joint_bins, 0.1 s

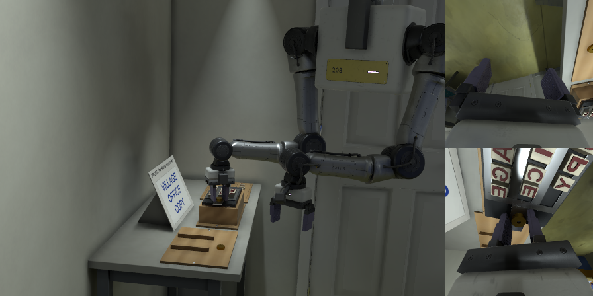R joints -4 -12 39 105 -7 -94 84, 292 -386 96, 0 0 -100, -82 57 0, 31. L joints 21 -1 -42 79 14 -96 41, 449 -2 139, 0 0 -100, 0 -100 0, 94. Torso joints 597. Base. Camera 1644 666 612, -78 -60 -19, -62 79 3

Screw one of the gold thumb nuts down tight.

121 138 116 128 138 127 99 85 128 128 128 128 128 128 128 255 128 128 128 128
